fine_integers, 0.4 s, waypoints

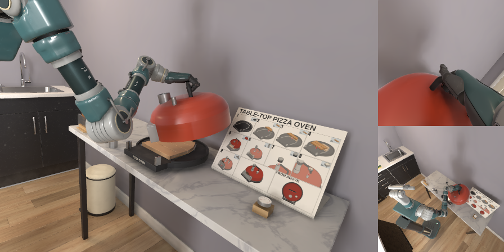R 602 -335 1166, 36 -46 -81, 45 -68 58, 0, tips 54 100 78, 22 51 81, 5 53 82, -12 49 79, -29 47 75. Base. Camera -251 -688 1284, 89 37 -26, 40 -91 9
60194,-33495,116566,24278,7514,2846,0,5428,10000,7787,2192,5081,8093,502,5275,8181,-1176,4887,7854,-2878,4732,7550,0,0,0

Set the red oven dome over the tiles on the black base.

62401,-28848,115747,23201,11187,3955,0,5437,9979,7767,2219,5271,8002,502,5309,8173,-1180,4917,7772,-2896,4804,7427,-19,-43,-1
